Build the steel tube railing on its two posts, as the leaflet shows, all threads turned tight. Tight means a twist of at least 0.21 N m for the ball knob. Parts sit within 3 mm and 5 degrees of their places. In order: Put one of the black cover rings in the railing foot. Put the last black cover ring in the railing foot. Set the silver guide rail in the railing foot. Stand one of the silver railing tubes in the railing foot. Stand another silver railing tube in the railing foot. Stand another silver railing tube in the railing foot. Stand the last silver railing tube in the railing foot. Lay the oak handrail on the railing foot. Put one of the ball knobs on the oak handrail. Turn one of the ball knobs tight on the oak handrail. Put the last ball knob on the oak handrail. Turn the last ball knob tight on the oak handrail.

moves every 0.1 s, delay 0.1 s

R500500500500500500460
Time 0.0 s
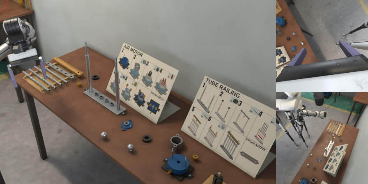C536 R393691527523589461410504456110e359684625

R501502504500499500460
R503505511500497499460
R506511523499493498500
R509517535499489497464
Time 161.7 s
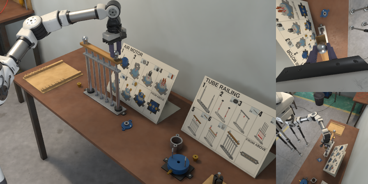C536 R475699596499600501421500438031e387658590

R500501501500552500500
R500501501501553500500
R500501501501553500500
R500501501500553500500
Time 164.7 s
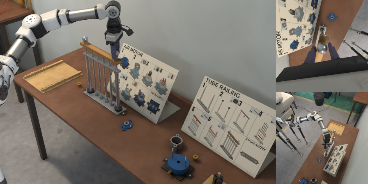C536 R475699597499600502481501402040e386655589

R500500500500446499500
R500500500499445499500
R500500500499445500500
R500500500500445500500e500495498
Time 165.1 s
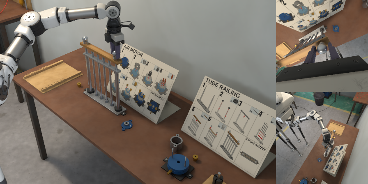C536 R475699597500600501558501418040e386651587

R500500500500446500500e501504502
R500500500500446499500
R500500500500445500500e500498499
R500499500500445500500e501503501
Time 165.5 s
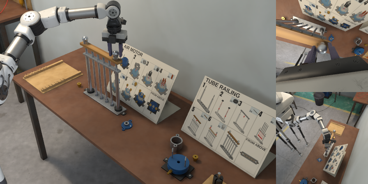C536 R475700597500600501599500485040e385651587

R500500500500446500500
R500501500500446500500
R500500500500445500500
R500499500500445499500
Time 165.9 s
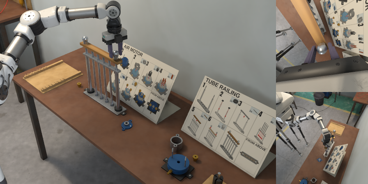C536 R475700597499600501579500562040e386650587

R500500500500449499500e499494497
R500500500500468500500
hold
R500500500500498500500
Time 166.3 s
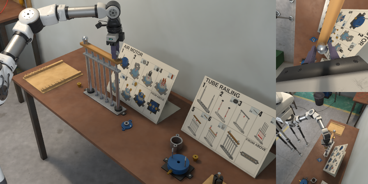C536 R475699597499600502523499597040e385647585

R500500500500500500480
hold
hold
hold
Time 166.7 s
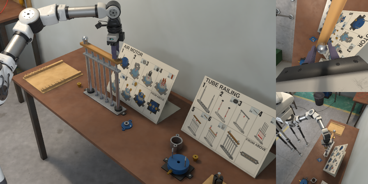C536 R475699597499600502521499598040e386647585

hold
hold
R500500501500504500500
R500500501500522500500
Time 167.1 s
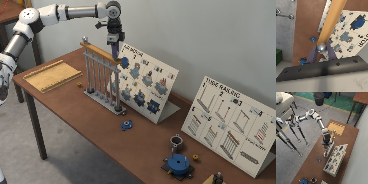C536 R475699597499600502521499598031e386647585

R500500501500542500500
R500500501500553500500
R500500501500555500500
R500500501500555500500
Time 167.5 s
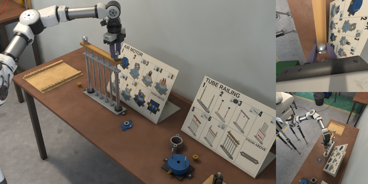C536 R475699596499600501567499574031e386649586

R500500501500555501500
R500500501500555501500
R500500501500555500500
R500500501500556500500
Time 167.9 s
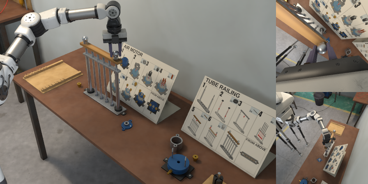C536 R475699596500600501600500503031e386654588

R500500501501556501500
R500500501501555500500
R500500501501555500500
R500500502501555501500
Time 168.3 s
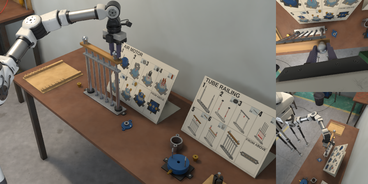C536 R475699596500600501563501423031e386658590

R500500501501555501500
R500500501501555500500
R500500501501555500500
R500500501501555500500
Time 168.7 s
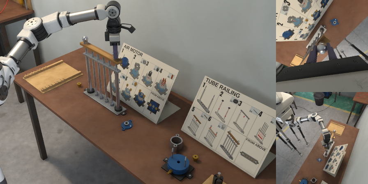C536 R475700596500600501487501401031e387661590

R500500501501555500500
R500500501501554500500
R500500501501554500500
R500500501501555500500e498493499
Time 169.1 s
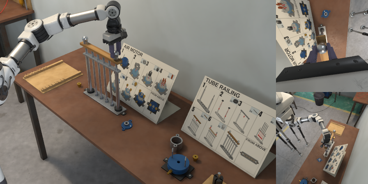C536 R475700596499600501419500441031e388663591

R500500501501555500500
R500500501501555500500
R500500501500555500500
R500500501500554500500
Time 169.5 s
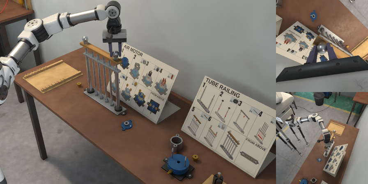C536 R475700596499600501400499508031e387662591

R500500501501554500500e499496499
R500500501501555500500e498491498
R499500501501551500510
R499500501501532501509
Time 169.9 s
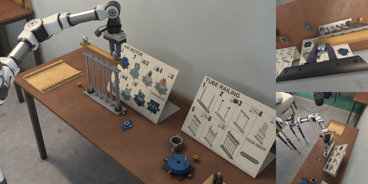C536 R475700596500600501437499578031e387661591

R499500501500512501500
hold
hold
hold
